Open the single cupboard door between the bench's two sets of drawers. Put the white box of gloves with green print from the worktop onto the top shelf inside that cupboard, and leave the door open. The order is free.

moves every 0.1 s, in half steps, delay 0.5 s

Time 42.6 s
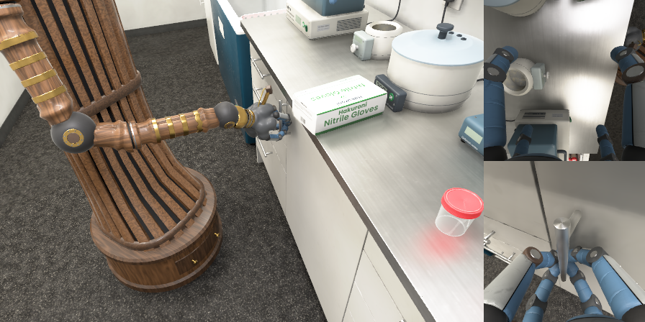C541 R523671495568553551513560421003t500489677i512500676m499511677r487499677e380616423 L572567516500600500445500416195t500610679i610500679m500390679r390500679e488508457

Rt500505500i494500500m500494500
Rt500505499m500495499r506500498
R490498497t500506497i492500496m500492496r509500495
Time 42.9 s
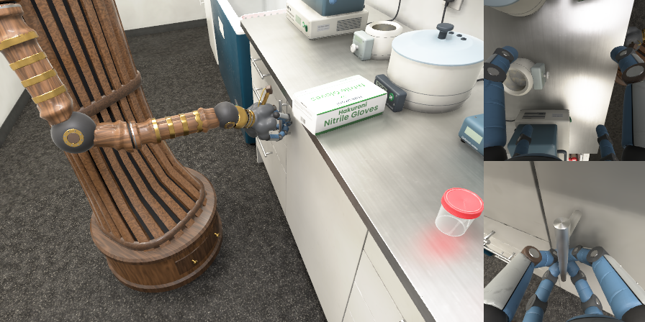C541 R523671495568553551513560421008t500486678i514500679m500514679r486499679e380616423 L572567517500600500445500416195t500610679i610500679m500390679r390500679e488508457

R477498493500498500500t500507497i491500495m500491495r510500495
R463496487500496500500e474502483
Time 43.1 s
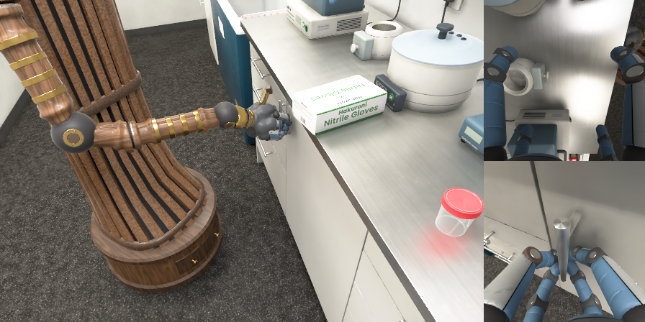C541 R523671495568553551513560421005t500488680i513500680m500512680r487500680e380616423 L572567517500600500445500416195t500610679i610500679m500390679r390500679e488508457

R454496484500494500500t500506497e476494455
R444498481500492500500e474486436
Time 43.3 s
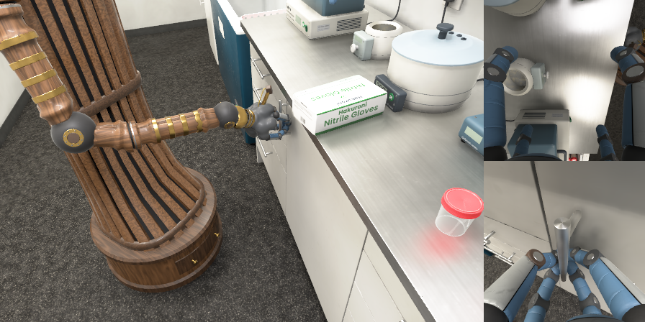C541 R523671495568553551513560421003t500489680i512500681m500512681r487500681e379616423 L572567517500600500445500416195t500610679i610500679m500390679r390500679e488508457

R427498471500492500500i492499496e470478416
R414498465500490502500r509501496e464472403
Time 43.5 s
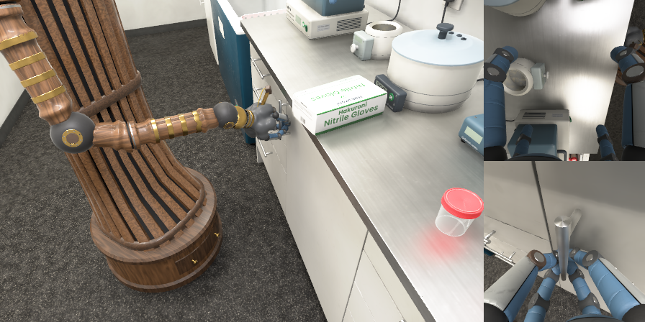C541 R522671495568553551513560421002t500489680i512500680m500511681r488500681e377616423 L572567517500600500445500416195t500610679i610500679m500390679r390500679e488508457

R405498456500488502500e461464394
R400500449500486502500t500505497m496490495e462452386
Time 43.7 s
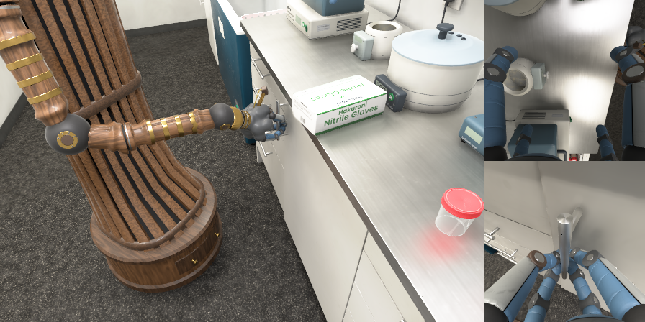C541 R519671494567553552514560421003t500490680i512500681m502512681r488499681e375617422 L572567517500600500445500416195t500610679i610500679m500390679r390500679e488508457

R398500443500486502500r509502495e467438379
R401500439500486502500i493500496m498491495e480424376
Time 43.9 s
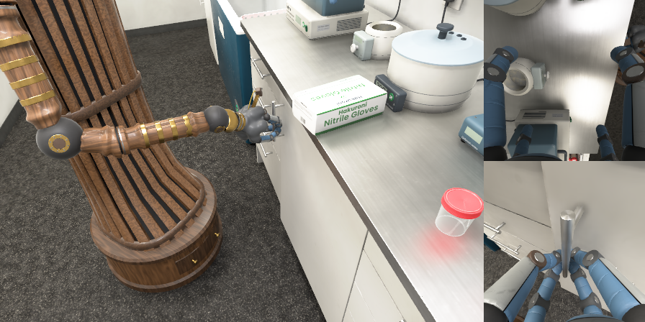C541 R511671491566552554517560422004t500490680i512500681m503513682r488499681e371614412 L573567517500600500445500416195t500610679i610500679m500390679r390500679e488508457

R405502435500484502500m498491495e487416379
R410502432500484502500e481422399
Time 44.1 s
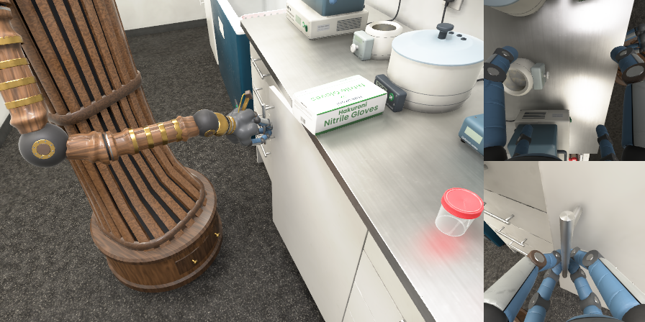C541 R504671488564552556519560422004t500490680i512500680m503513682r488499681e368613407 L572567516500600500445500416195t500610679i610500679m500390679r390500679e488508457

R414500429500486500500e463436425
R419500427500486500500t500513492i482501489m498481489r519502488e455444442
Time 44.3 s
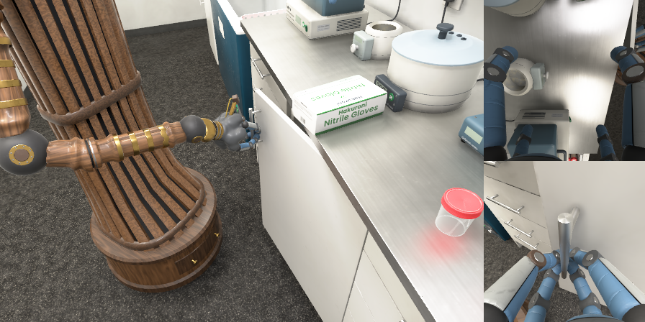C541 R493671483562552559523560423004t500489680i511500680m501512681r488499681e362609396 L572567516500600500445500416195t500610679i610500679m500390679r390500679e488508457

R423500424500486500500t500524483i467501475m499466475r536502474e445456459
R426500420500484500500t500533475i455500461m499454460r547502459
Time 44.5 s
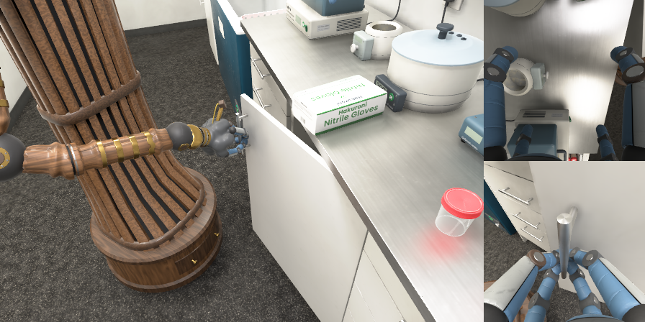C541 R480671475558553562527560424003t500489680i511500680m501512681r488499681e357598379 L572567516500600500445500416195t500610679i610500679m500390679r390500679e488508457

R428498416500484500500
R433498413500486500500r546502461
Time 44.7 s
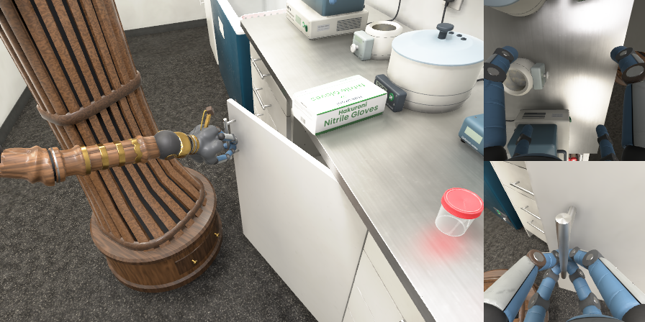C541 R471671467554553565531560426003t500489680i511500680m501511680r487498681e351592371 L572567516500600500445500416195t500610679i610500679m500390679r390500679e488508457

R437498409500486500500m500456462r546501461
R440498406500486500500
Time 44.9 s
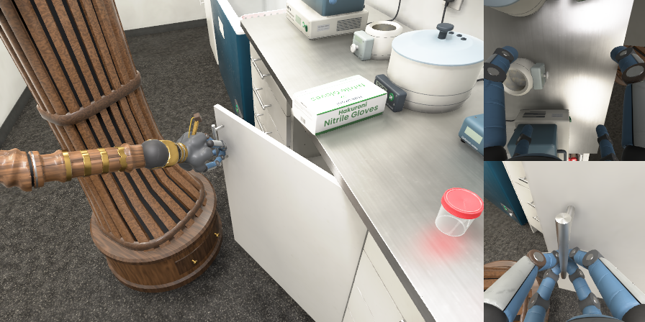C541 R462671459551553568534560427000t500491679i510500679m500510680r489499680e345586366 L572567516500600500445500416195t500610679i610500679m500390679r390500679e488508457

R444498402500486500500 L500500502
R448498401500486500500e479476487
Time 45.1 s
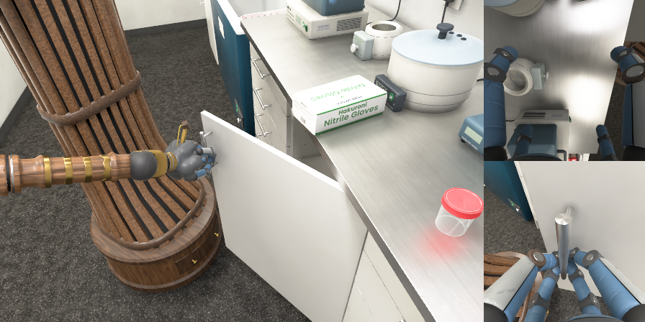C541 R456671453548553570537560429000t500491678i509500679m500509679r489499680e341585365 L572567516500600500445500416195t500610679i610500679m500390679r390500679e488508457

R454498399500486500500e492476483
R459498396500486500500e500478482
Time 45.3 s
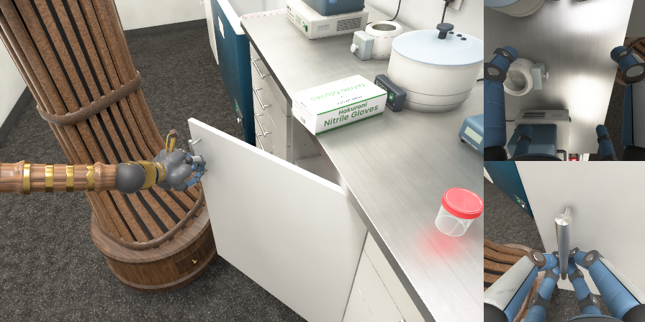C541 R448671444545553572540560431000t500491678i509500679m500509679r490499680e332583365 L572567516500600500445500416195t500610679i610500679m500390679r390500679e488508457

R463498394500488500500e508480481
R467498393500488500500
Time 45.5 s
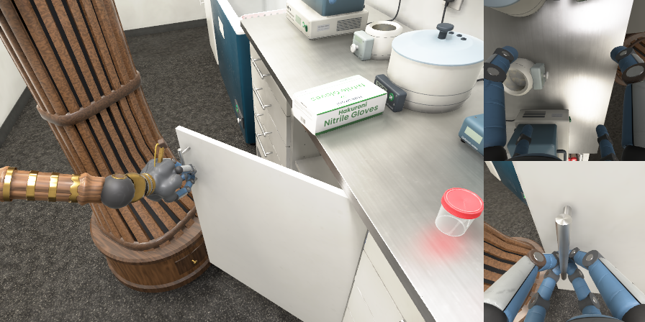C541 R442671434541553574544560433000t500491678i509500679m500509679r490499680e326581366 L572567516500600500445500416195t500610679i610500679m500390679r390500679e488508457

R472498392498486500500
R475498394498486500500
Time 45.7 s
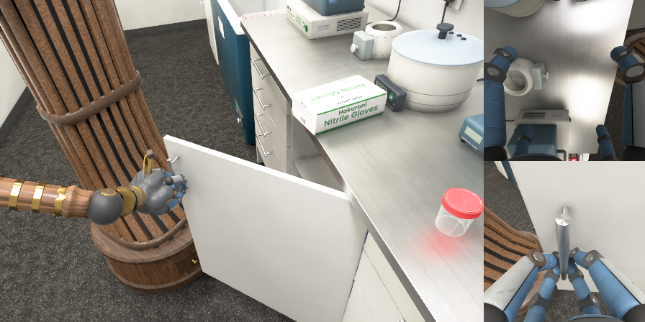C541 R435671420537553577548560436000t500491678i509500679m499509679r490499679e321577364 L572567516500600500445500416195t500610679i610500679m500390679r390500679e488508457

R479496393500486502500e552484470
R483496393500486502500e567484468
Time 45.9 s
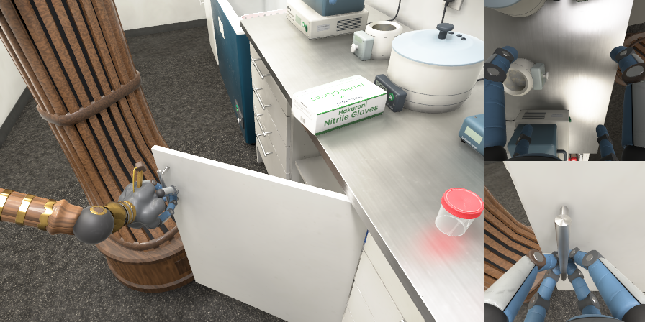C541 R430671409533552578551560438000t500492678i509500679m499508679r490500679e321575362 L572567516500600500445500416195t500610679i610500679m500390679r390500679e488508457

R490498392498486500500e576486471
R496498393498486500500e586490475
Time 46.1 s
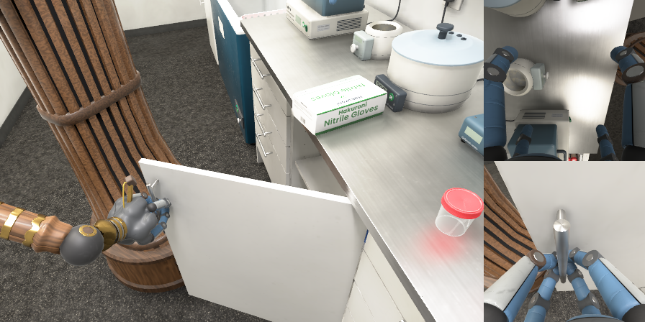C541 R427672397530553580554560441000t500492678i509500679m499508679r490499680e323574360 L572567516500600500445500416195t500610679i610500679m500390679r390500679e488508457

R498498403498488500500e592494477
R503496416500490500500
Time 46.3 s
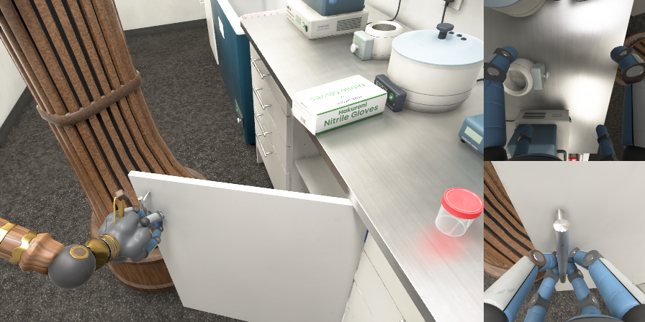C541 R425672389527553581556560442000t500492678i509500679m499508679r490499680e325573359 L572567516500600500445500416195t500610679i610500679m500390679r390500679e488508457

R504496434498490502500
R504496452498492502500
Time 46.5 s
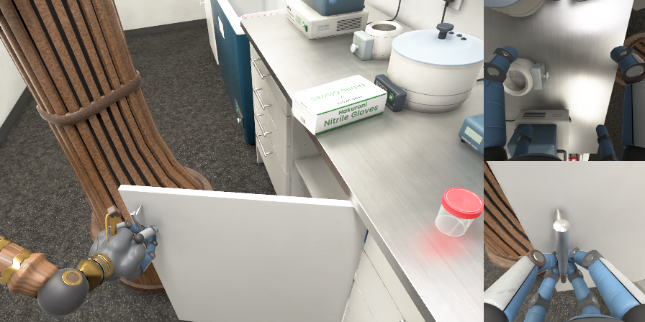C541 R423671377522552582558560446000t500492678i509500679m499508679r490499680e331571356 L572567516500600500445500416195t500610679i610500679m500390679r390500679e488508457

R503496474
R501496490
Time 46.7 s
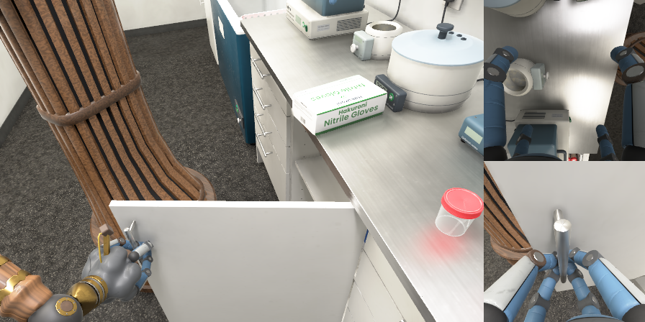C541 R423672363518553583562560449000t500492678i509500679m499508679r490499680e343570353 L572567516500600500445500416195t500610679i610500679m500390679r390500679e488508457

hold
Rt500526482i462500471m501463471r539501470
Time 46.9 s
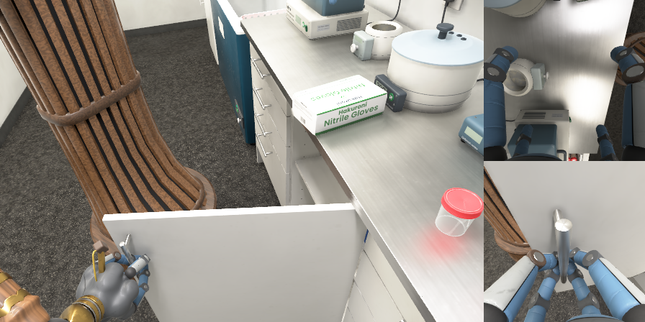C541 R423671355515553584563560451000t500492678i509500679m499508679r490499680e352570352 L572567516500600500445500416195t500610679i610500679m500390679r390500679e488508457

Ri463500471
Rt500521487i470500479m501471479r532501478
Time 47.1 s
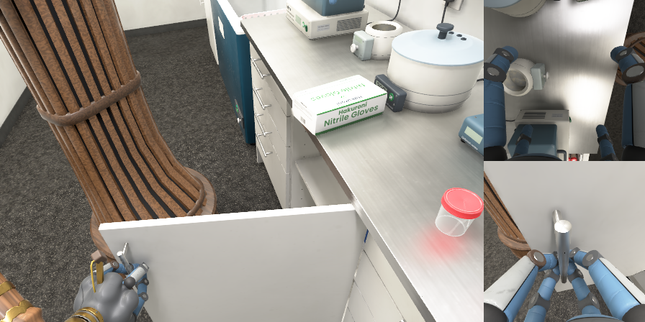C541 R423671352514553584564560452000t500492678i509500679m499508679r490499680e355570352 L572567516500600500445500416195t500610679i610500679m500390679r390500679e488508457

Rt500516491i477500485m501477485r525501484 L499500504
R499496506
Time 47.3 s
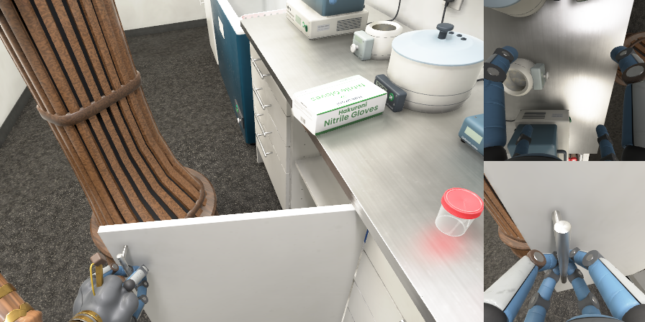C541 R423671351513553584564560452000t500492678i509500679m499508679r490499680e357570352 L572567516500600500445500416195t500610679i610500679m500390679r390500679e488508457

Ri476500485
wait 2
Rt500515491i477500486m501478486r524500485
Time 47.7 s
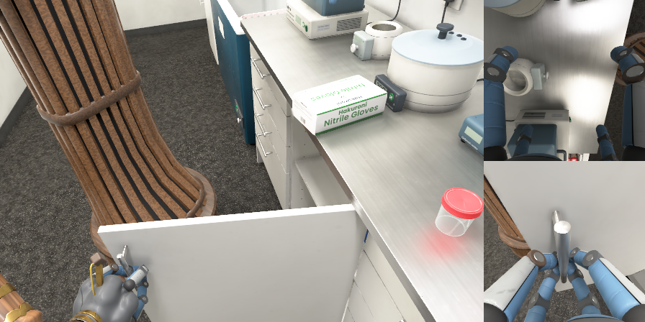C541 R423671351513553584564560452000t500491679i510500679m499509679r489500680e357569352 L572567516500600500445500416195t500610679i610500679m500390679r390500679e488508457

Rt500499497i495500494m501495494r507500493
Rt500473501i527500502m501526500r477500499
